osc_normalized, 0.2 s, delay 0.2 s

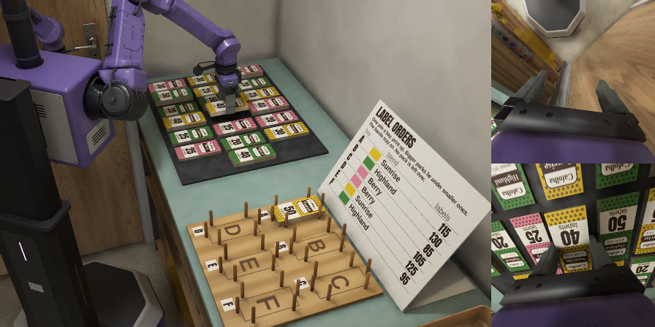R 437 -389 908, 0 0 -100, 79 61 0, 57. L 310 130 935, 0 0 -100, 26 97 0, 94. Base. Camera -955 -916 1831, 75 25 -62, 32 -95 0

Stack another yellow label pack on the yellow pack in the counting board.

[-0.207, -0.178, 0.071, 0.000, 0.000, 0.000, 0.00, 0.000, 0.000, 0.000, 0.000, 0.000, 0.000, -1.00, 0.000, 0.000, 0.000]
